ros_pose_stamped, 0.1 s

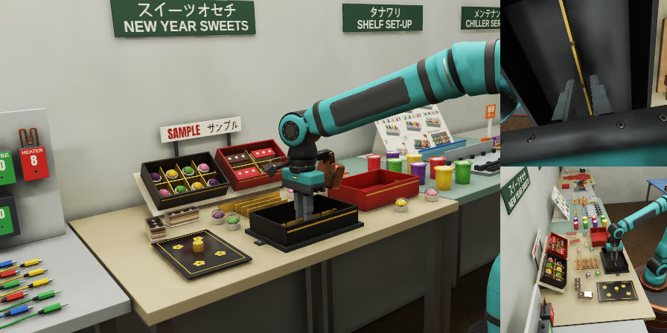R 403 280 873, 0 1 -100, 93 37 0, 20. Camera -618 602 1246, 96 -18 -22, -20 -98 -7
pose: {position: {x: 0.4027, y: 0.2799, z: 0.8733}, orientation: {x: -0.563, y: -0.826, z: -0.002, w: 0.004}}
gripper: {position: 0.0202}

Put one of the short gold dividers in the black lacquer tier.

pose: {position: {x: 0.4036, y: 0.2804, z: 0.9192}, orientation: {x: -0.563, y: -0.827, z: -0.002, w: 0.004}}
